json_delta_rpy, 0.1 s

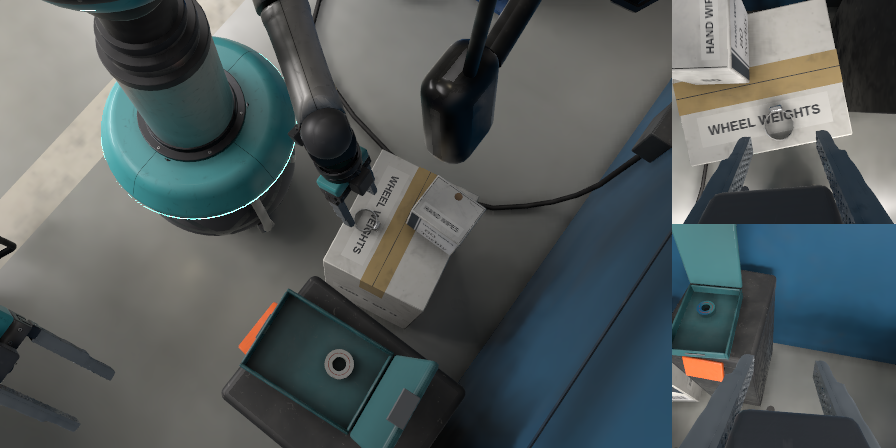R 484 -81 734, 47 56 -68, 77 -63 1, 52. L 223 270 442, 18 20 -96, 75 -66 0, 56. Camera 516 195 1473, -25 3 -97, 13 99 0

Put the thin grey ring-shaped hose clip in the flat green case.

{"left": {"position": {"x": -2.7, "y": 0.3, "z": -7.3}}}
